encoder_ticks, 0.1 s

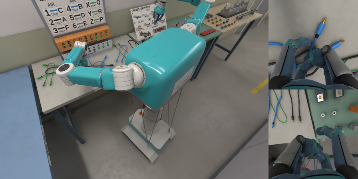R joints 81 100 -59 121 -71 86 22, 382 -383 1113, 19 7 -98, -92 -33 -20, 0, tips 0 15 98, 17 0 123, 0 -15 76, -17 0 123. L joints 67 45 -65 80 -111 98 139, 527 288 880, -2 26 -97, -4 97 26, 0, tips 0 -15 99, 15 0 123, 0 16 76, -15 0 123. Torso joints 447. Base. Camera -269 530 1597, 43 -45 -78, -71 -71 1
2972,3190,1373,3420,1239,3027,2301,0,0,15,98,17,0,123,0,-15,76,-17,0,123,2814,2555,1314,2960,783,3166,3632,0,0,-15,99,15,0,123,0,16,76,-15,0,123,447,0,0,2048

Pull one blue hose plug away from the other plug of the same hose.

2973,3190,1373,3420,1239,3028,2301,0,0,23,85,16,0,123,0,-17,79,-16,0,123,2807,2557,1314,2949,782,3162,3641,0,0,-24,85,15,0,123,0,17,79,-15,0,123,447,0,0,2048
